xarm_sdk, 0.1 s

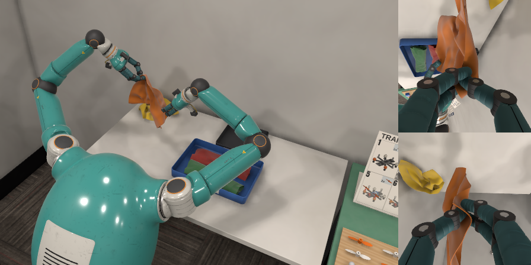R 495 24 223, 14 66 -74, -99 7 -12, 0, tips 0 -4 146, 12 3 146, -12 4 147. L 511 154 333, 36 -59 -72, 93 19 32, 0, tips 0 1 144, 12 1 145, -12 -3 147. Base. Camera -632 -590 1163, 71 29 -64, 42 -91 5
right.set_servo_cartesian([495.0, 23.8, 223.0, -170.7, 41.4, -88.1])
right.set_gripper_position(0)
right.move_thumb(0.0, -4.4, 146.1)
right.move_index(11.5, 2.8, 146.4)
right.move_middle(-11.5, 4.4, 147.5)
left.set_servo_cartesian([511.3, 154.3, 332.5, 156.3, 38.1, 86.2])
left.set_gripper_position(0)
left.move_thumb(0.0, 0.8, 143.7)
left.move_index(11.5, 1.5, 145.4)
left.move_middle(-11.5, -2.7, 146.9)
base.move(0.0, 0.0, 0.0)

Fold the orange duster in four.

right.set_servo_cartesian([493.1, 21.0, 230.4, -168.7, 35.5, -87.8])
right.move_thumb(0.0, 23.2, 128.4)
right.move_index(11.5, -17.7, 135.0)
right.move_middle(-11.5, -18.3, 134.4)
left.set_servo_cartesian([505.4, 165.5, 323.3, 157.6, 36.3, 87.0])
left.move_thumb(0.0, -21.5, 128.9)
left.move_index(11.5, 18.8, 135.5)
left.move_middle(-11.5, 17.8, 134.8)
base.move(-0.1, 0.1, 0.0)
